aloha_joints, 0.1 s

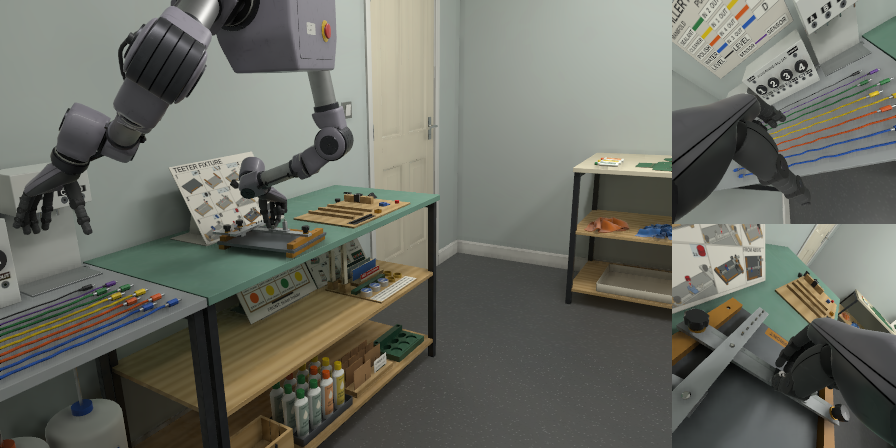R joints -16 5 86 -32 -78 108, 269 -414 76, 0 0 -100, -13 -99 0, 13, tips 15 32 125, 22 61 125, 5 60 125, -11 40 66, -27 38 59. L joints -47 61 130 7 -43 56, 321 390 278, 0 0 -100, -100 0 0, 96, tips 15 12 123, 26 -105 124, 5 -106 125, -16 -106 122, -40 -102 103. Torso joints 783. Base. Camera -539 1197 541, 33 -91 -26, -94 -33 -4
[-0.827, 1.073, 2.275, 0.126, -0.756, 0.979, 1.00, 0.015, 0.012, 0.123, 0.026, -0.105, 0.124, 0.005, -0.106, 0.125, -0.016, -0.106, 0.122, -0.040, -0.102, 0.103, -0.280, 0.091, 1.505, -0.566, -1.369, 1.881, 0.14, 0.015, 0.032, 0.125, 0.022, 0.061, 0.125, 0.005, 0.060, 0.125, -0.011, 0.040, 0.066, -0.027, 0.038, 0.059, 0.783, 0.000, 0.000, 0.000]

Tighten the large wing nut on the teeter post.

[-0.826, 1.072, 2.276, 0.127, -0.756, 0.977, 1.00, 0.015, 0.012, 0.123, 0.026, -0.105, 0.124, 0.005, -0.106, 0.125, -0.016, -0.106, 0.122, -0.040, -0.102, 0.103, -0.368, 0.108, 1.593, -0.585, -1.220, 1.689, 0.12, 0.015, 0.033, 0.124, 0.022, 0.061, 0.125, 0.005, 0.060, 0.125, -0.012, 0.041, 0.065, -0.027, 0.038, 0.059, 0.783, 0.000, 0.000, 0.000]
